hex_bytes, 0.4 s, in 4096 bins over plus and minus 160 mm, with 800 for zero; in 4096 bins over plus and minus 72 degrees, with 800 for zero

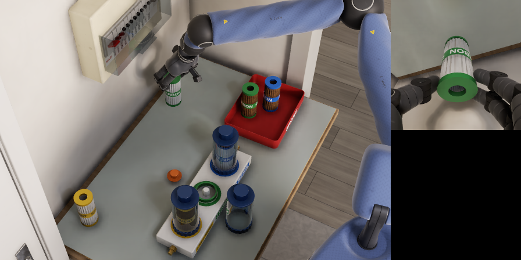R -94 1432 1400, -27 90 34, -80 -1 -60, 45, tips 0 -34 176, 15 34 178, -15 33 178. Camera 2472, -1 77 63, 100 1 0

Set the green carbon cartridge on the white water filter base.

A62AB865A7B6802778CCD800800800800800800800800800
